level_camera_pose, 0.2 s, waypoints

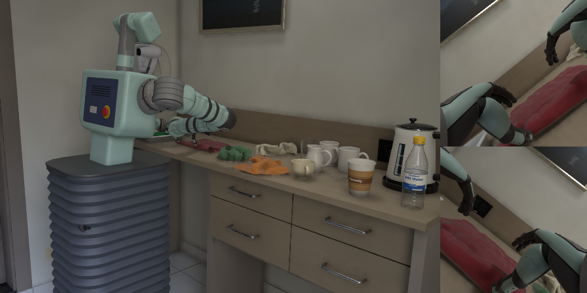R -83 364 1978, 30 79 53, 61 -59 53, 71, tips 13 -3 105, 18 81 105, 3 81 105. L -177 368 2069, 55 79 27, -59 59 -55, 54, tips 13 -6 104, 18 -72 105, 4 -73 105. Base. Camera 1259, 0 20 98, 100 -2 0
R479591744530579553561441553071t500500500i500500500m500500500 L456592767555579527441559445054t500500500i500500500m500500500 B500500500

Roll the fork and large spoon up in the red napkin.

R479594744532579552563441551071 L459595768557579522438559448055i500499500m500499500
